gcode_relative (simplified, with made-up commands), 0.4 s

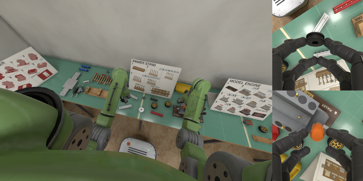R 497 -260 128, 0 -1 -100, -55 84 -1, 29, tips 18 -23 146, 18 22 146, -18 22 146, -18 -22 146. L 401 189 191, 0 1 -100, 51 86 1, 26, tips 18 16 147, 18 -26 146, -18 -6 144, -18 7 144. Base. Camera 99 17 848, 50 13 -85, 26 -97 0

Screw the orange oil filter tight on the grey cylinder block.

T1 G91 G1 X-11.8 Y6.6 Z0.3 A0.0 B0.1 C45.6 S29.1
T2 G91 G1 X0.0 Y0.0 Z0.0 A0.0 B0.0 C0.0 S11.0
T2 M100 (index) 0.0 -0.6 1.0
